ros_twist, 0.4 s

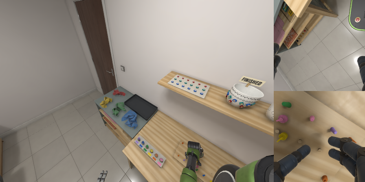R 337 -492 858, 1 8 -100, 14 99 8, 29, tips 0 -24 145, 12 23 147, -12 22 146. L 166 212 1011, 48 -5 -88, -87 8 -48, 126, tips 0 75 145, 12 -74 147, -12 -74 147. Base. Camera 115 -3 1845, 76 -3 -65, -4 -100 0

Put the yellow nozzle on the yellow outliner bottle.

right_twist: {linear: {x: -0.034, y: -0.113, z: -0.022}, angular: {x: -0.01, y: 0.02, z: 0.40}}
right_gripper: {position: 0.029}
right_thumb: {thumb_x: 0.000, thumb_y: 0.000, thumb_z: 0.000}
right_index: {index_x: 0.000, index_y: 0.000, index_z: 0.000}
right_middle: {middle_x: 0.000, middle_y: 0.000, middle_z: 0.000}
left_twist: {linear: {x: 0.000, y: -0.001, z: 0.000}, angular: {x: 0.00, y: 0.00, z: 0.00}}
left_gripper: {position: 0.126}
left_thumb: {thumb_x: 0.000, thumb_y: 0.000, thumb_z: 0.000}
left_index: {index_x: 0.000, index_y: 0.000, index_z: 0.000}
left_middle: {middle_x: 0.000, middle_y: 0.000, middle_z: 0.000}
cmd_vel: {linear: {x: 0.000, y: 0.000}, angular: {z: 0.000}}
